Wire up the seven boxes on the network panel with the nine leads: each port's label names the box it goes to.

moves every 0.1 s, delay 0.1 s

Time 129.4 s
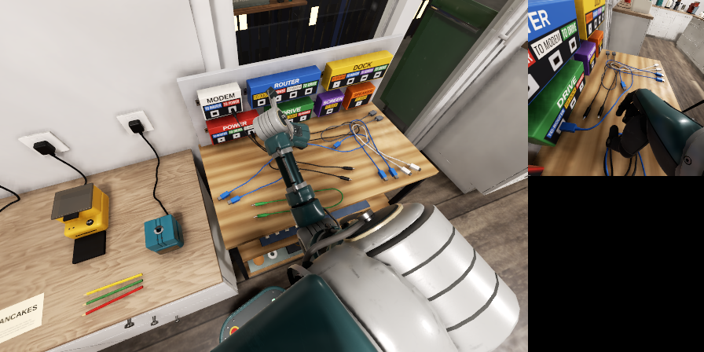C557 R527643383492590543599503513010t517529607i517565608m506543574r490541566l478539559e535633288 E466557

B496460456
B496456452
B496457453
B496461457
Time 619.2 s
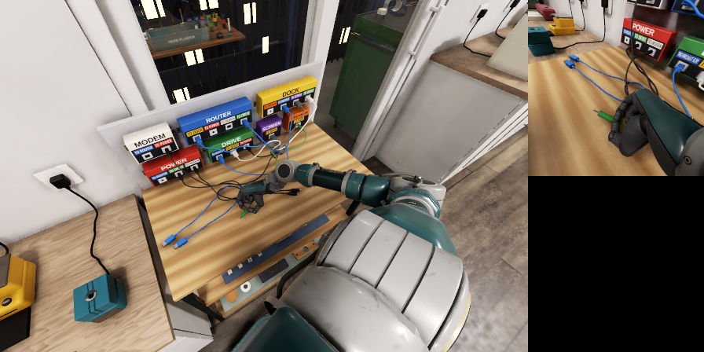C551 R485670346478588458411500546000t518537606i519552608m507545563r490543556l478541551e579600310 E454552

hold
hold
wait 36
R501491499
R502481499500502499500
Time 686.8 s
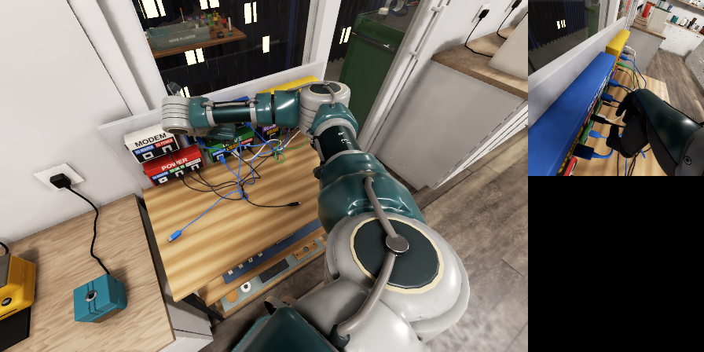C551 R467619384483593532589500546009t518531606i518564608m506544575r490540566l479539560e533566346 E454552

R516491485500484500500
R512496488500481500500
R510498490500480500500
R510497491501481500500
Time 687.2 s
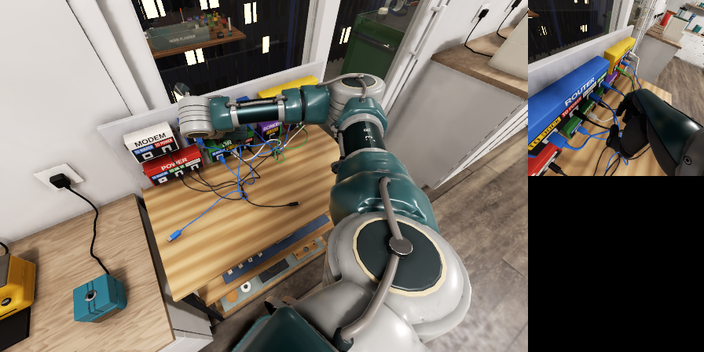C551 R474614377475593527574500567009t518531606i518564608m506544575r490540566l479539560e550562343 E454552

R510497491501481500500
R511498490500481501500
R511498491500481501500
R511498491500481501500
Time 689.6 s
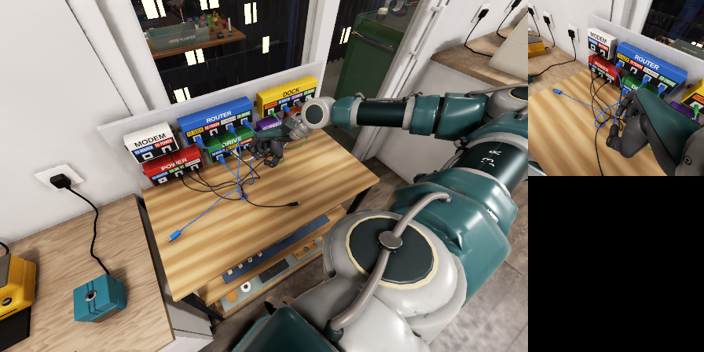C551 R500620357476592468421501561009t518531606i518564608m506544575r490540566l479539560e594551313 E454552

R507507493500481501500
R508507494500481500500
R508507494500480500500
R507508494499480500500
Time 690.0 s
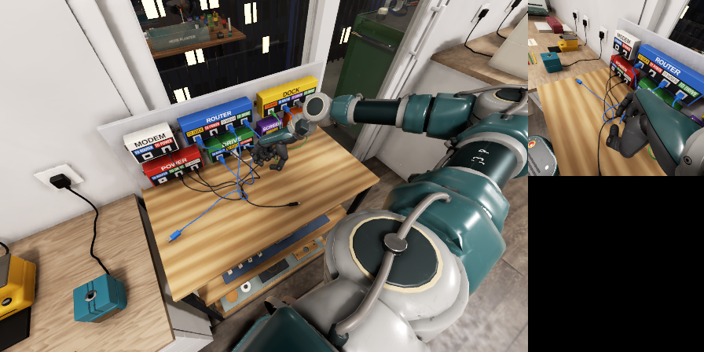C551 R503623355484591463408500539009t518531606i518564608m506544575r490540566l479539560e592552315 E454552

R507508494500481500500
R507508495500481500500
R507509494499481500500
R506509495499481500500
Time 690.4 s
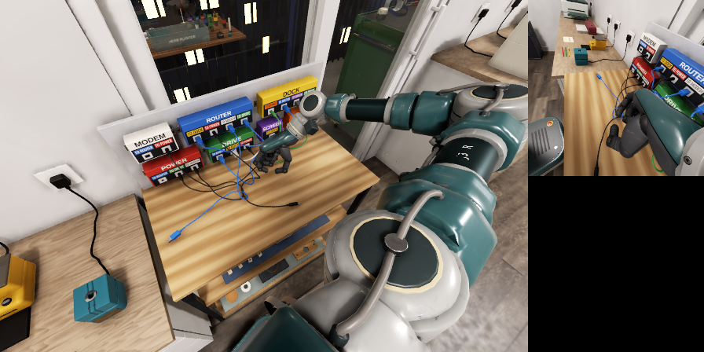C551 R507627352497591459400500507009t518531606i518564608m506544575r490540566l479539560e587554321 E454552

R506509495500481500500
R506510495500480500500
R506510495500480499500
R505510495500481499500
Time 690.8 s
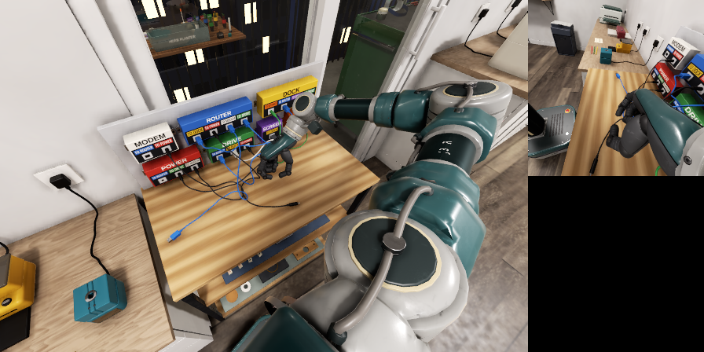C551 R511632351509591459402500478009t518531606i518564608m506544575r490540566l479539560e580557327 E454552

R505510495500481500500
R505511496500481500500
R504511496500481499500
R503511496499481499500
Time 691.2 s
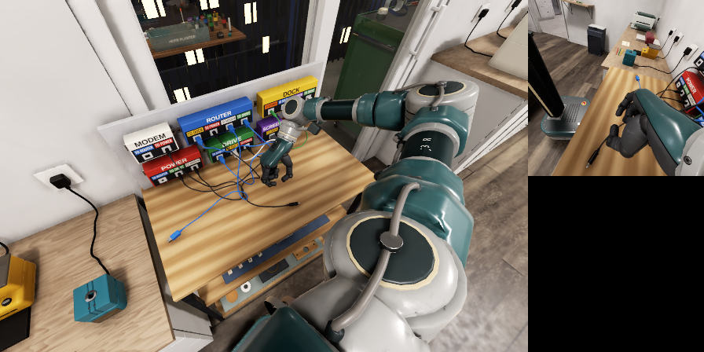C551 R513637349521591463413500451009t518531606i518564608m506544575r490540566l479539560e574560332 E454552

R503511496499481499500e482504511
R503512496500481500500e481504511
R503511497500481500500
R504512497500481499500
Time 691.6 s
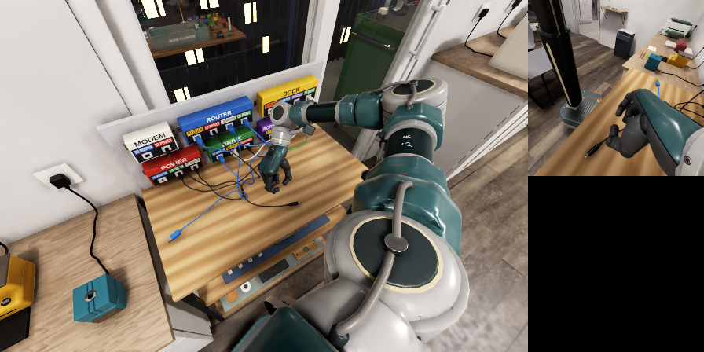C551 R515642349531590470431500428009t518531606i518564608m506544575r490540566l479539560e566561336 E454552

R503512497500481499500
R502512497500481499500
R501512497500481500500
R501512497500481500500
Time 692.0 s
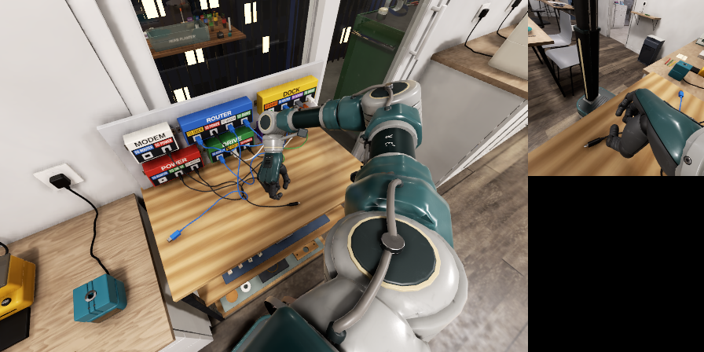C551 R517646348539589478451500413009t518531606i518564608m506544575r490540566l479539560e561564339 E454552

R502513497500481499500
R501513497500481499500
R501512498501481500500e484504505
R501512498501481500500e483504505
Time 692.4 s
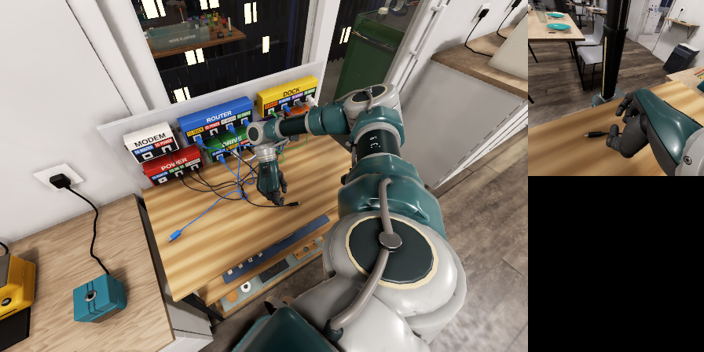C551 R517652348544589490478500402009t518531606i518564608m506544575r490540566l479539560e554567341 E454552

R500512498500482499500
R500511498500485499500
R501510498500488500500
R501508498500490500500
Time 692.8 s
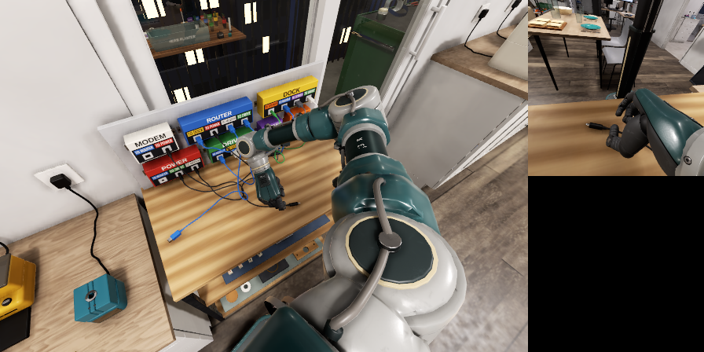C551 R518659349546589503506500400009t518531606i518564608m506544575r490540566l479539560e548570343 E454552

R500507498501493500500
R499506498501496500500
R500505499500497500500
R500503499
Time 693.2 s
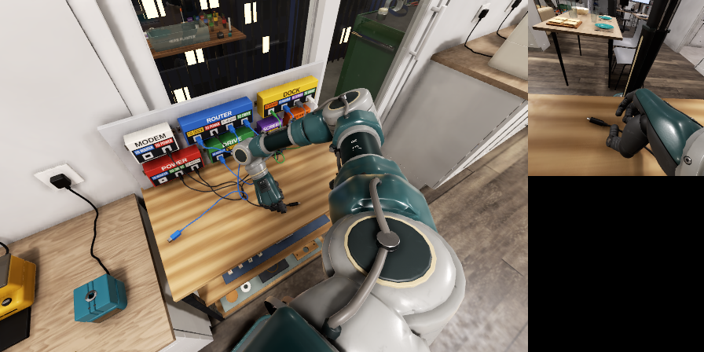C551 R518662349545589508516501401009t518531606i518564608m506544575r490540566l479539560e546571343 E454552

hold
R500500499
hold
hold
hold
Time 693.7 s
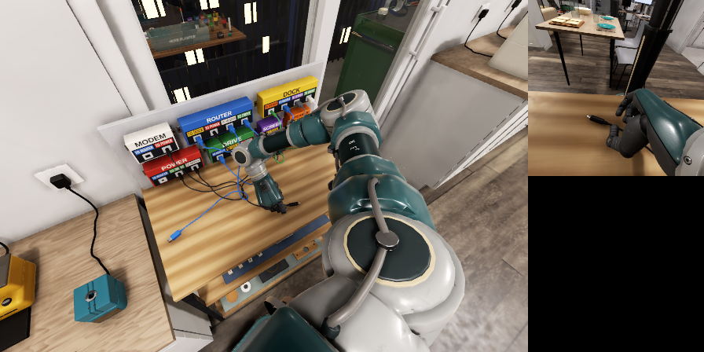C551 R518663349545589508517500401009t518531606i518564608m506544575r490540566l479539560e545571343 E454552

R501500498t500501500i500499499
R504500498t500504499i500495498m500500498r500500498l500501499
R506501499t500501500i500499500m500500499r500500499
R506501500t500504499i500496499m500500498r500500498l500500498
R505501500t500500501i500499500m500500501r500500501l500500501
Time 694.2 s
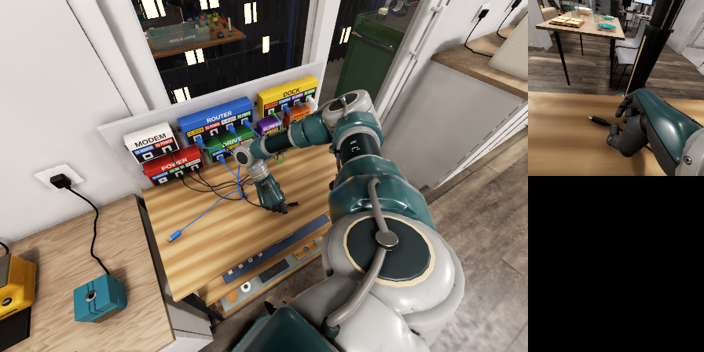C551 R520663349545589508517500401005t518533605i518561607m506544573r490540565l479539559e546571343 E454552

R505502499t500503499i500496499m500500499r500500499l500500499
R505502499500499499500t500498501i500502501m500500502r500500501l500500501
R504502499
R503503499
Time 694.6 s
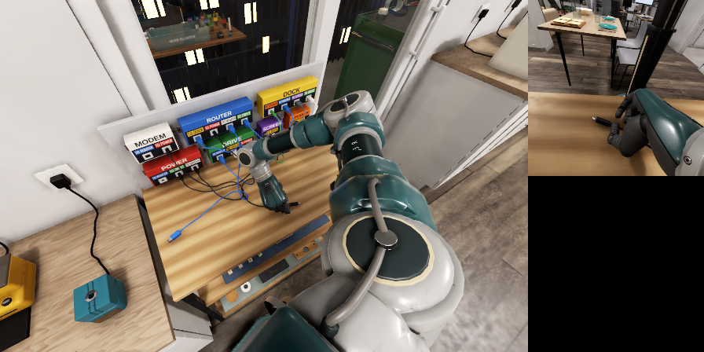C551 R522664349546588508518500402005t518533606i518561607m506543574r490540566l478539559e547572343 E454552

R504504499
R503504499
R503504499
R502504499
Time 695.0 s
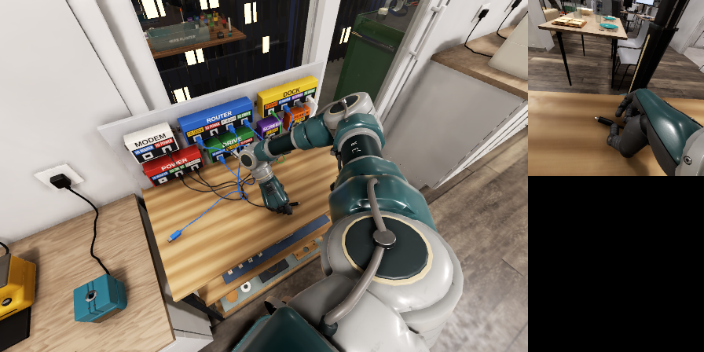C551 R523666349546588508518500402006t518532606i518562608m506544575r490540566l478539559e547572343 E454552

R501505499
R500505498
R500504498
R500503499
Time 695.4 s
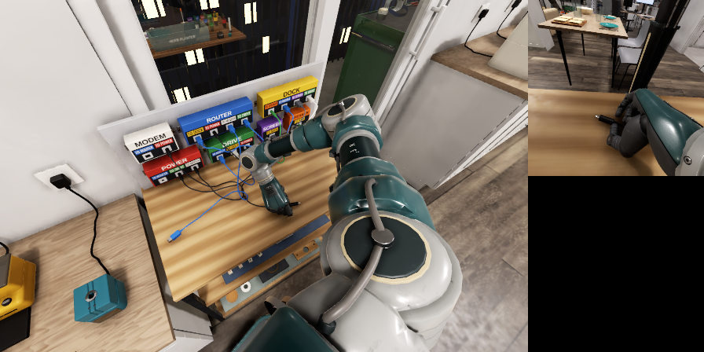C551 R523668349546588508518500402006t518532606i518562608m506544575r490540566l478539559e546574342 E454552

R500502499
R500502498
R500503498
R500499499
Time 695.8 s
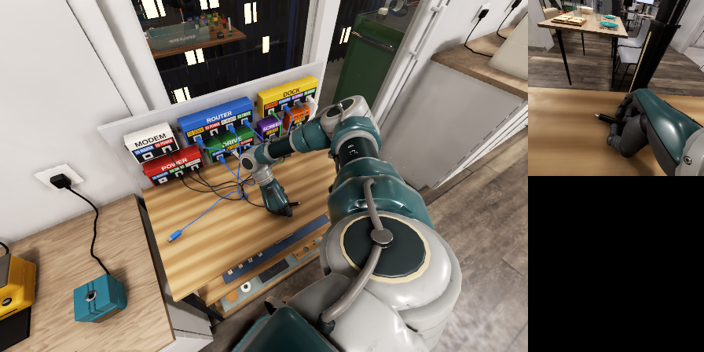C551 R523669349546588508518500402006t518532606i518562607m506544575r490540566l478539559e546574342 E454552

hold
hold
hold
hold
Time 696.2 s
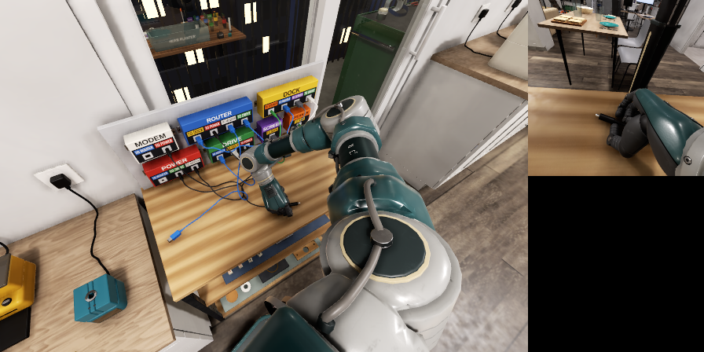C551 R523669349546588508518500402006t518532606i518562608m506544575r490540566l478539559e546574342 E454552

hold
Rt500502500i500498500
Rt500505500i500495500
hold
Ri500495500
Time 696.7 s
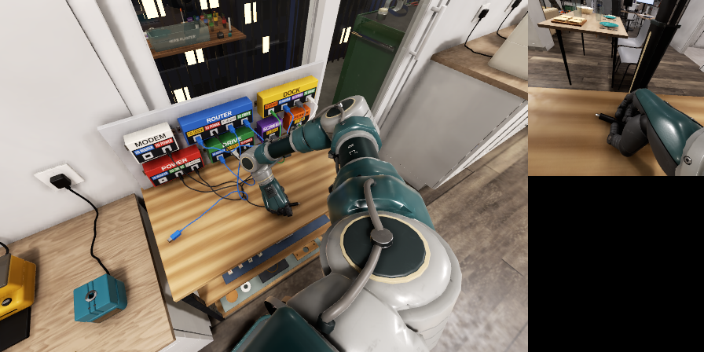C551 R523669349546588508518500402000t518536606i518558608m506544575r490540566l478539559e546574342 E454552

Ri501495500
Rt499497500i500499500
Rt500502497i501496497m500500498r500500499l501500499
R501501499t501509494i502491494m500500497r500500497l501500497
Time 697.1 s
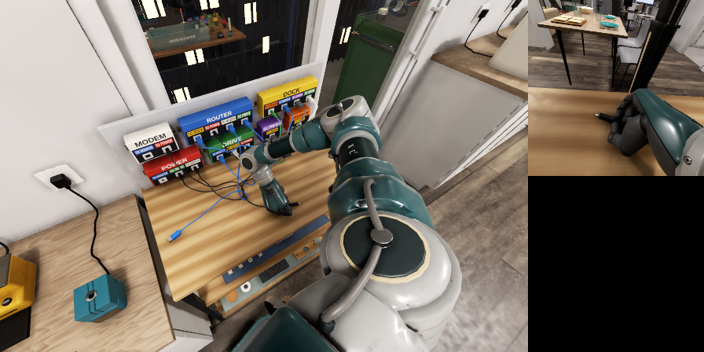C551 R523669349546588508518500402000t518535606i519556608m506543574r490540566l478539559e546574343 E454552

Rt502516491i503486491m500500497
R500501498t502515492m500500497r500500497l500500497
Ri502488493m500500497r500500497
R500501498m500500497l501501498
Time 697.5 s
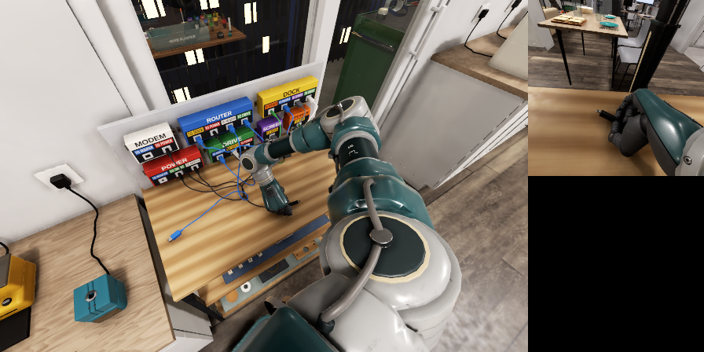C551 R524670349546588508518500402000t518537605i519553606m506544570r490540562l479539556e546575342 E454552

Rm500500497r500500497l501501498
Rm500500497l500501498
Rm500500497r500501497l500500498
hold
Rm500500497l500501498
Rm500501498r499501499
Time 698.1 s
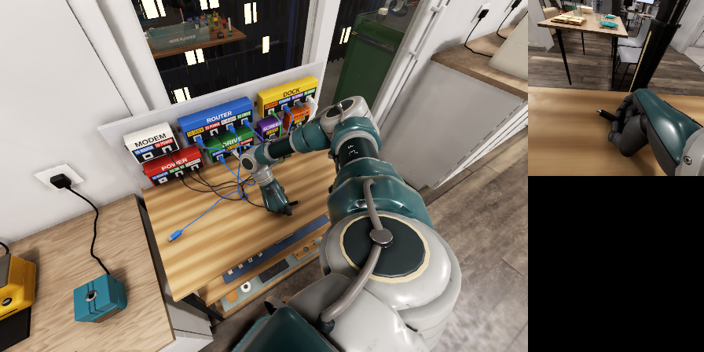C551 R524670349546588508518500402000t518538605i519553606m506544564r490541557l479541552e546575342 E454552

hold
R500500498
R500492497500501499500m500501499r500501499
R499483495500503500500
R496478494500508501500
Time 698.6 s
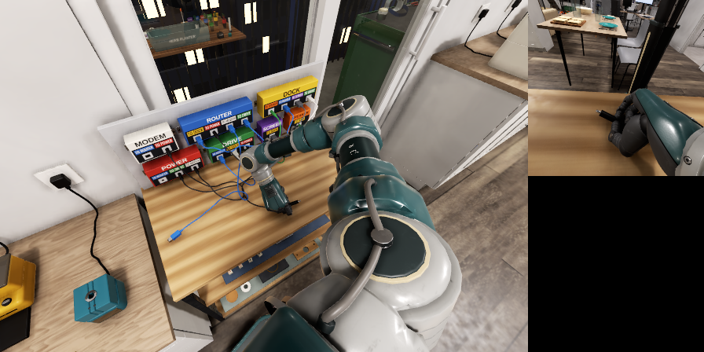C551 R523666348546588507516500401000t518538605i519553606m506545563r490542556l478541551e548573342 E454552

R495478493500514502500
R494481493500517502500
R493484493500518503500
R491486492500519503500
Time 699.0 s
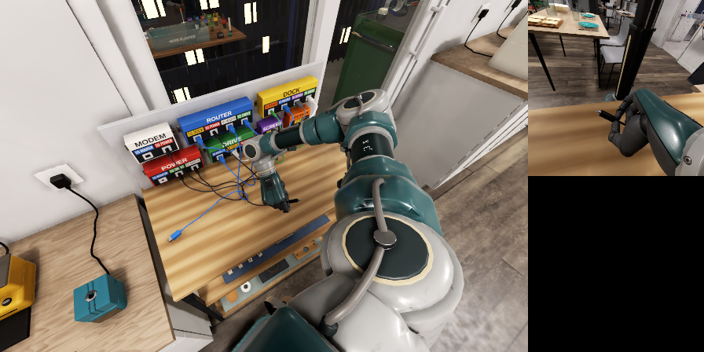C551 R521659346544590498496500400000t518538605i519553606m506545562r490542556l478541551e553570341 E454552

R491487492501519502500
R491489492501519502500
R490490492501519503500
R490490492501519503500
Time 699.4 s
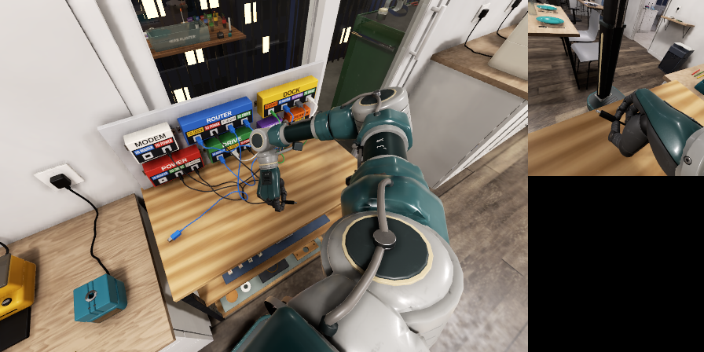C551 R516654343539591487467501406000t518538605i519553606m506545562r490542556l478541551e559567339 E454552

R489490492501518503500
R488491492501518502500
R488492492501519502500
R488493492502519502500
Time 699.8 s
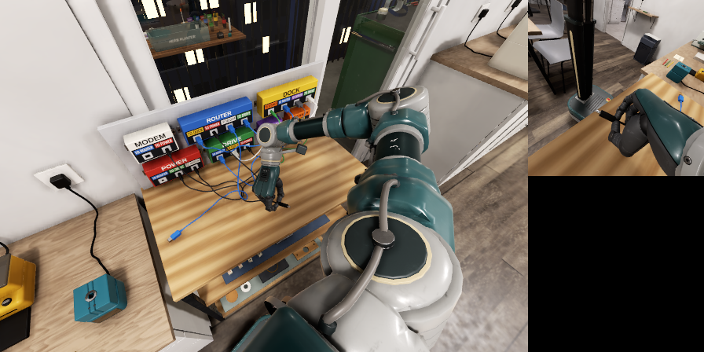C551 R510650339530593478439501420000t518538605i519553606m506545562r490542556l478541551e567564336 E454552

R488493492502519502500
R487493492502519502500
R487494492502519502500
R486495492501519501500
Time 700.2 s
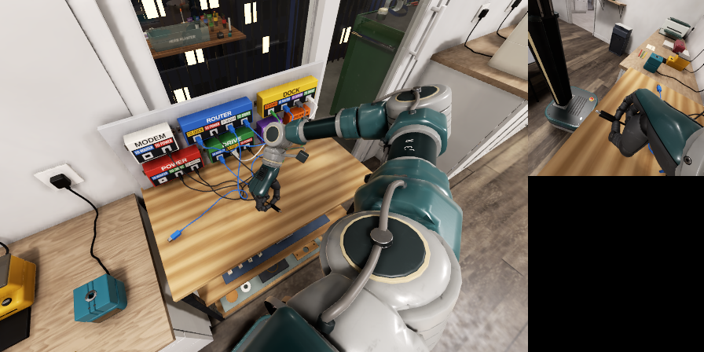C551 R505648336521594474421501438000t518538605i519553606m506545562r490542556l478541551e572562333 E454552

R486495493501519501500
R486495494502519501500
R486495493502518501500
R485496493502518501500
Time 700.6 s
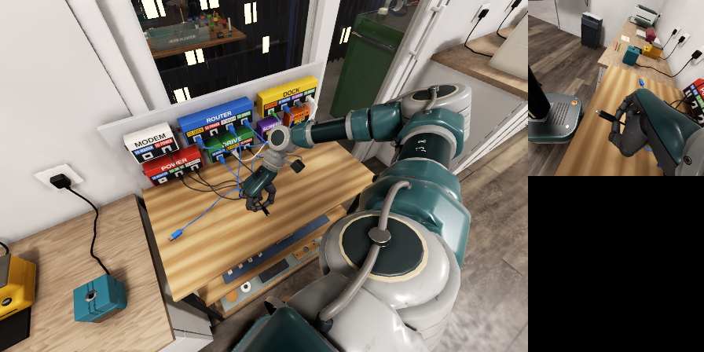C551 R497645334511595471406501466000t517538605i519553606m506545562r490542556l478541551e577560329 E454552

R485496494502519501500
R485497494502519500500
R485497494502519500500
R485498494502519500500
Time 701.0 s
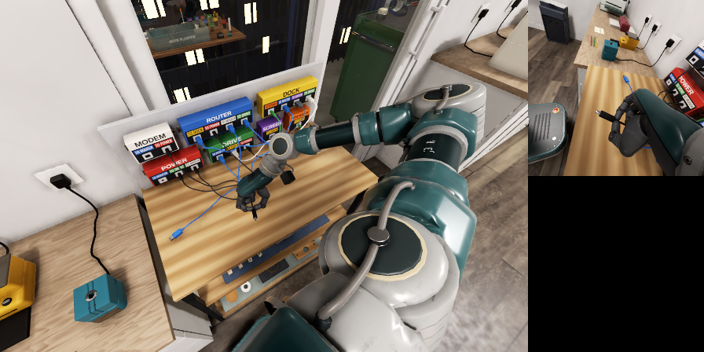C551 R490644332503596472400501494000t517538605i519553606m506545562r490542556l478541551e580558327 E454552

R485498495502519500500
R484498495501519500500
R484498495501519500500
R484499495501519500500
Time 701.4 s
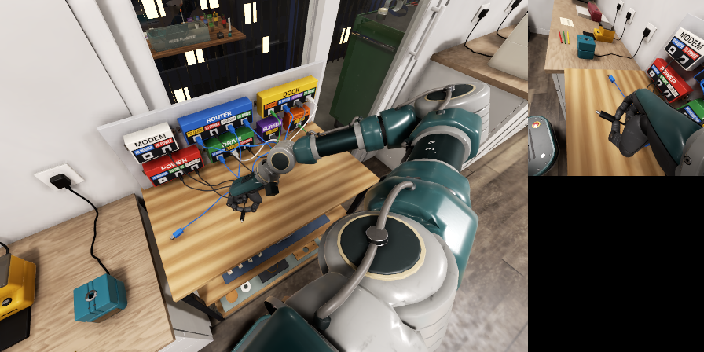C551 R483644331495596474402501522000t517538605i519553606m506545562r490542556l478541551e580558327 E454552

R485499496501519500500
R485500496501519500500
R484500497501519500500
R483499497500520500500e488505509
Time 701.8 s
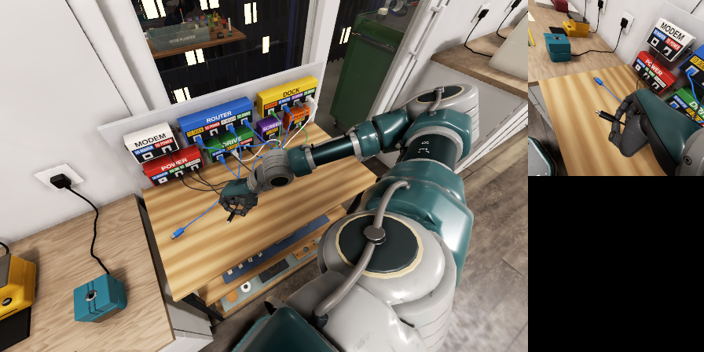C551 R476644330488597477412500548000t517538605i519553606m506545562r490542556l478541551e577561330 E454552

R483499498500520500500
R482499499501520500500
R484501498501520500500
R484500498500519501500
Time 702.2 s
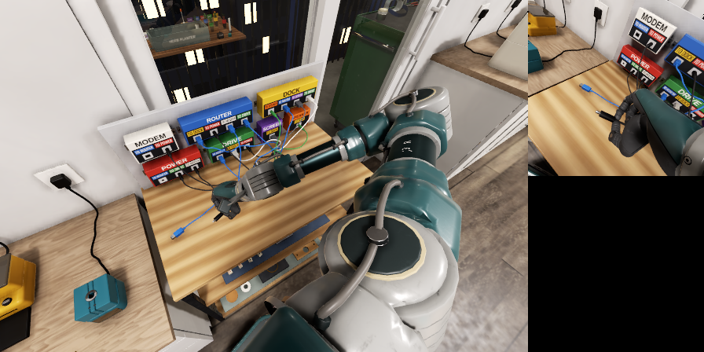C551 R470644330483597481427500569000t517538605i519553606m506545562r490542556l478541551e572564333 E454552

R484501499500519501500
R484502499500519500500
R483501499500519500500
R483502500500519500500
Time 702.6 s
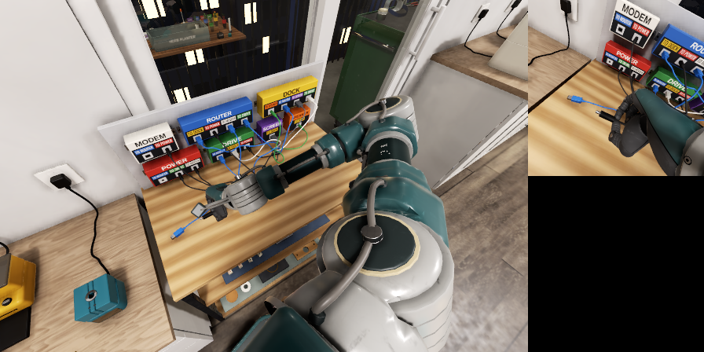C551 R461644330477596487453500588000t517538605i519553606m506545562r490542556l478541551e560572338 E454552

R484502500500519501500e470515507
R484502501500519501500
R484502501501519501500
R485503501501519501500
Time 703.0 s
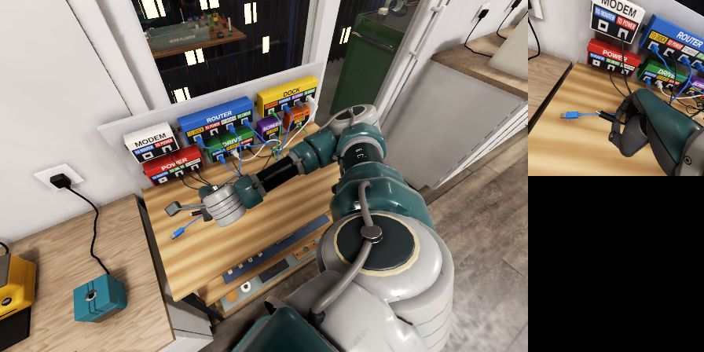C551 R455645331473596494477500597000t517538605i519553606m506545562r490542556l478541551e550577341 E454552

R484503501500519501500
R484503502500519501500
R484503502500519501500
R485504503501519501500e470512497
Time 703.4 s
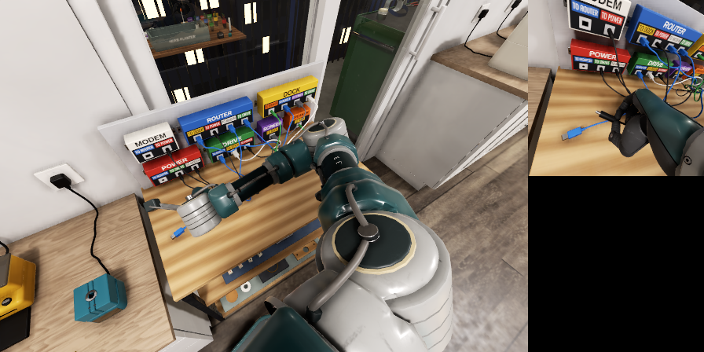C551 R447647333470595503509500600000t517538605i519553606m506545562r490542556l478541551e533587341 E454552

R485504503501519501500
R485504504501519501500
R485504504501518502500
R486504504501518502500
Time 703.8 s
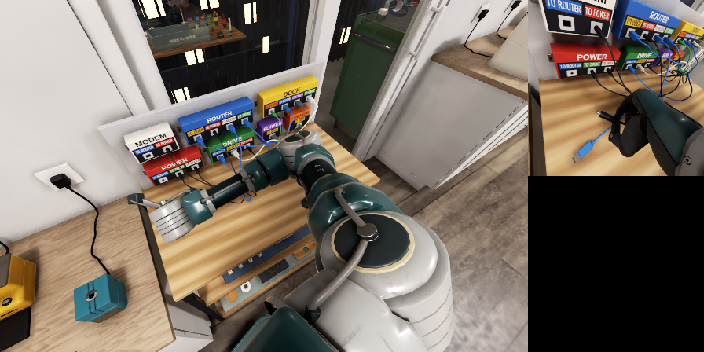C551 R441649336470595513537499593000t517538605i519553606m506545562r490542556l478541551e521593338 E454552

R486504505501519502500
R486505506501519501500
R486505506502519501500e474507490
R486505506502519502500
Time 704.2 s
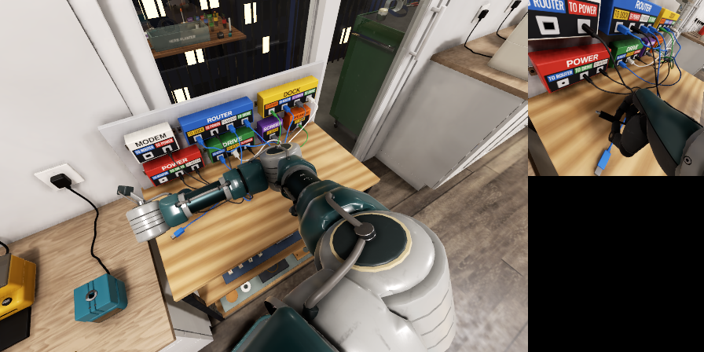C551 R435651340473594522562499578000t517538605i519553606m506545562r490542556l478541551e509598333 E454552

R486505507502518502500
R486506509502518501500
R485506511502518501500
R484507514501513501500
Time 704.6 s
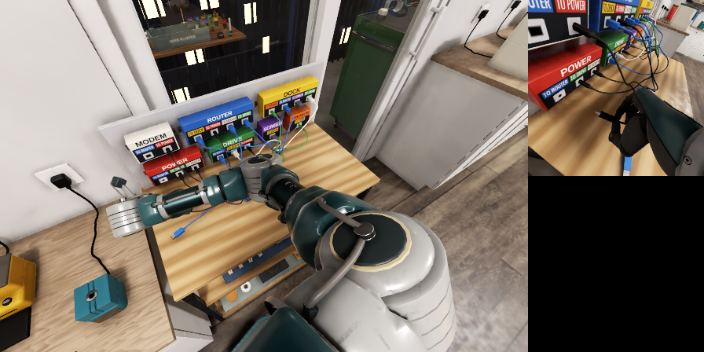C551 R430654344478593531579499561000t517538605i519553606m506545562r490542556l478541551e501601329 E454552

R483509518501508501500
R485508518
R489505514e488494498
R493502510
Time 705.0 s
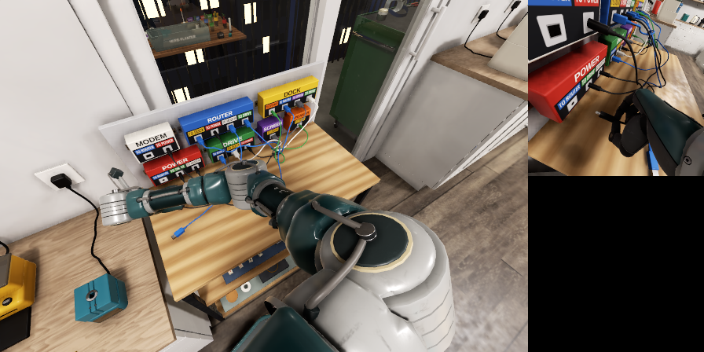C551 R423658353481592534585499552000t517538605i519553606m506545562r490542556l478541551e491600325 E454552

R496501506
R498500502
R499499500
hold
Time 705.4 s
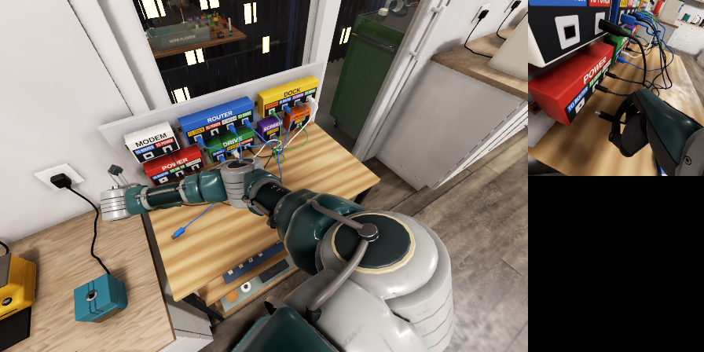C551 R422658355480592534585499553000t517538605i519553606m506545562r490542556l478541551e490599325 E454552

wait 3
R500499499500501500500
hold
R500499499
hold
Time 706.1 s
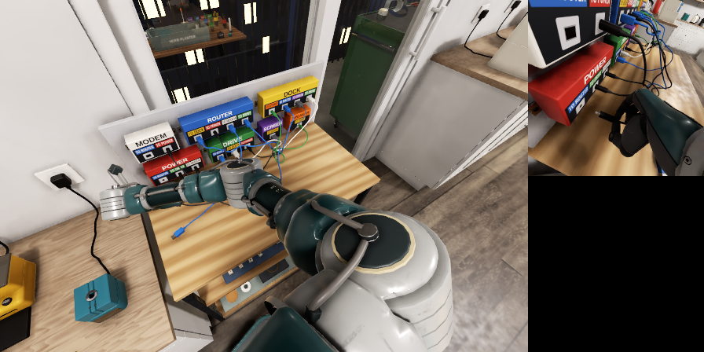C551 R422658355481592534585499552000t517538605i519553606m506545562r490542556l478541551e490599325 E454552

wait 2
R497499503499502499500
R493499507498504499500
R491499508497505499500
R493499507497506499500
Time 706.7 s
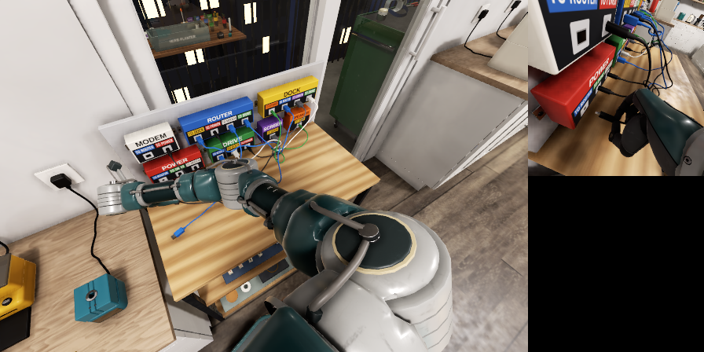C551 R420658357483593532587499549000t517538605i519553606m506545562r490542556l478541551e487598324 E454552

R495499504498504500500
R498499502499501500500
R499499501
hold
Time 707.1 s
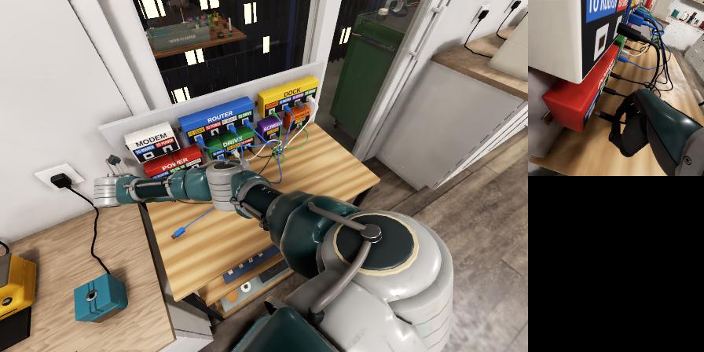C551 R419658360485594530590500545000t517538605i519553606m506545562r490542556l478541551e482597322 E454552

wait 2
R500499499
R499499501
hold
R499499501
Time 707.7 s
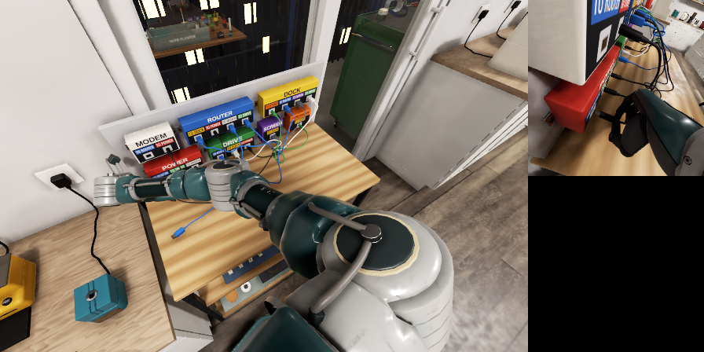C551 R418658360485594530589500545000t517538605i519553606m506545562r490542556l478541551e482596321 E454552

R499499501
R499499501
R499499500
R499499500
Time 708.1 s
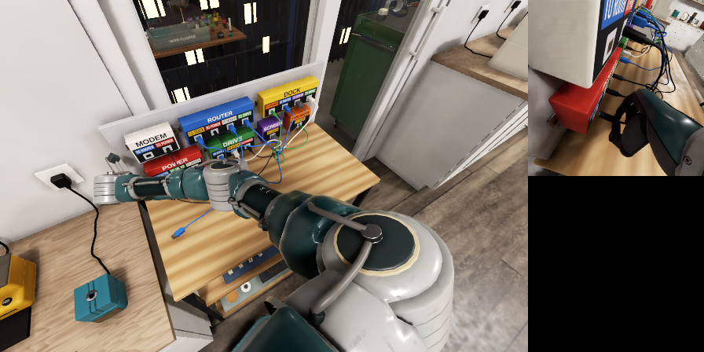C551 R418658361485594530590500545000t517538605i519553606m506545562r490542556l478541551e481596321 E454552

R499498501
R500499499
R500499498
hold
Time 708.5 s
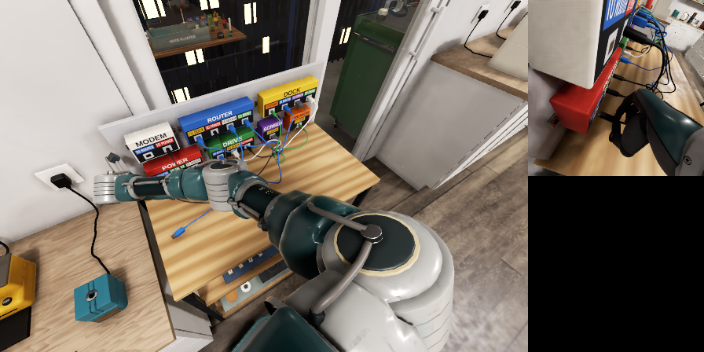C551 R418658361485594530589500545000t517538605i519553606m506545562r490542556l478541551e481596321 E454552

hold
hold
hold
R500497499501500500500
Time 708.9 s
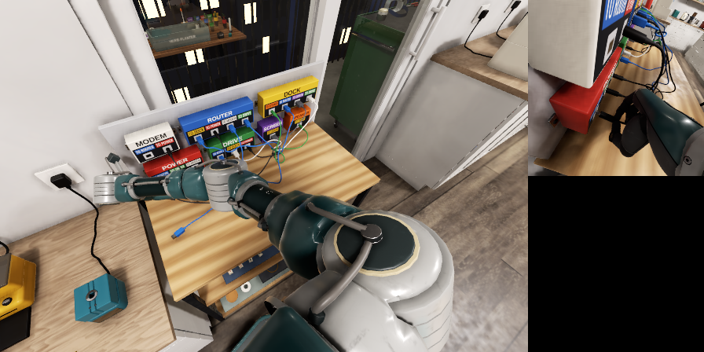C551 R418658361485594530590500545000t517538605i519553606m506545562r490542556l478541551e481596321 E454552

R499496500502500501500
R498496500503500501500
R498495501503500501500t503514492i503487492
R498494502502500501500
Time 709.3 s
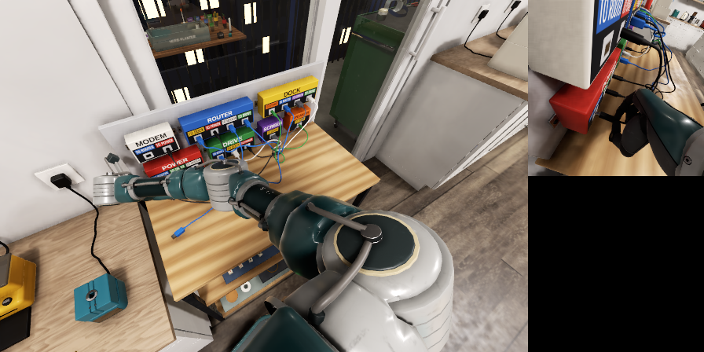C551 R417657361484593533590499545000t517538605i519553607m506545562r490542556l478541551e481596321 E454552

R497494503502500502500
hold
R498497502502500501500
hold
